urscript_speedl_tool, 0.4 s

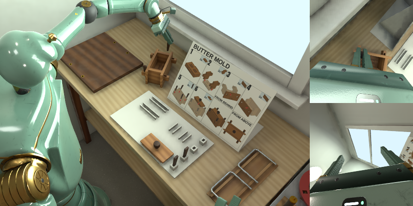R 182 696 286, 43 -60 67, 51 78 37, 110. L 82 904 1184, 50 85 -16, -31 0 -95, 7. Base. Camera 1079, 1 76 65, 100 -1 0

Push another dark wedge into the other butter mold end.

speedl(in_tool([0.000, 0.000, 0.000, 0.00, 0.00, 0.00]), a=5) # right
rq_move(0) # right
speedl(in_tool([-0.007, -0.002, 0.008, 0.00, 0.00, 0.00]), a=5) # left
rq_move(255) # left
set_base([0.000, 0.000, 0.000])
